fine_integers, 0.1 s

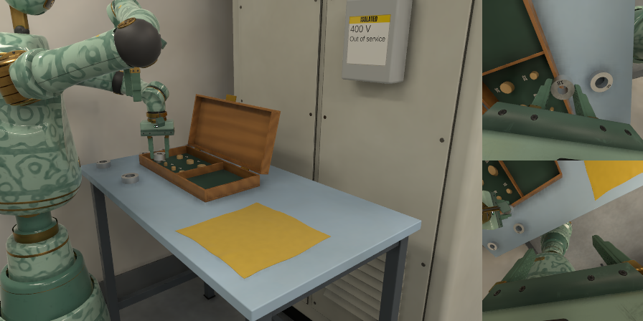R 308 -162 340, 0 0 -100, 0 -100 0, 110. L 413 59 93, 0 0 -100, -95 31 0, 40. Base. Camera 139 -1261 489, 39 87 -30, 91 -41 -1
30840,-16237,34011,-31414,-6,26,11000,41334,5927,9327,18409,-25384,8,4036,0,0,0

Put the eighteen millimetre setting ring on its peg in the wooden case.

30813,-16272,34011,-31412,-6,17,11000,41308,5909,9389,18403,-25399,30,3020,2208,-2720,-87
